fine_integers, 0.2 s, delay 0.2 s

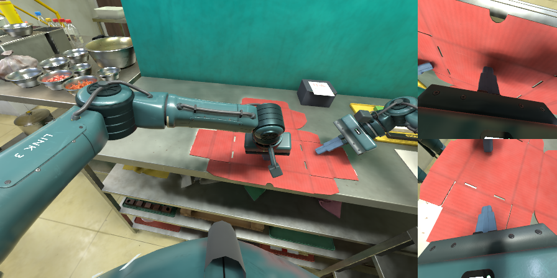R 509 -327 18, -1 67 -74, 88 36 32, 0. L 474 -151 18, 34 -26 -90, 18 96 -21, 0. Base. Head 4 44. Camera 109 6 429, 72 4 -69, 6 -100 0
50929,-32659,1840,-13370,-22647,-8651,0,47449,-15120,1772,2028,27429,-3411,0,0,0,0,629,7628

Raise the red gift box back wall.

49530,-29974,1339,-13417,-22650,-8515,47,45979,-12410,1316,1928,27522,-3319,47,6,-1,0,629,7629
